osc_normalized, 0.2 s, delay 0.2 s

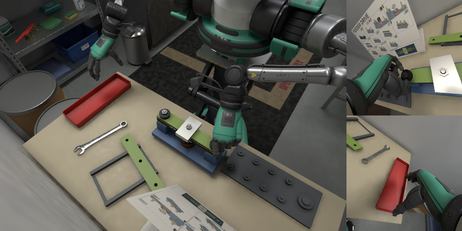R 404 -341 956, 0 2 -100, 98 -19 0, 96, tips 15 -12 123, 21 106 124, 4 106 125, -13 107 122, -28 104 102. L 444 180 954, -1 0 -100, -91 -41 1, 18, tips 17 -24 107, 17 -68 108, 6 -44 67, -10 -41 58, -22 -40 54. Base. Camera 772 282 1542, -46 -38 -80, -60 80 -3

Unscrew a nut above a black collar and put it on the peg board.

[0.000, 0.000, 0.000, 0.000, 0.000, 0.000, -1.00, 0.000, 0.000, 0.000, 0.000, 0.000, 0.000, 0.000, 0.000, 0.000, 0.000, 0.000, 0.000, 0.000, 0.000, 0.000, 0.002, 0.001, -0.005, -0.001, 0.003, -0.576, 0.66, 0.000, 0.000, 0.000, 0.000, 0.000, 0.000, 0.000, 0.004, 0.008, 0.000, 0.002, 0.012, 0.000, 0.000, 0.000, 0.000, 0.000, 0.000]
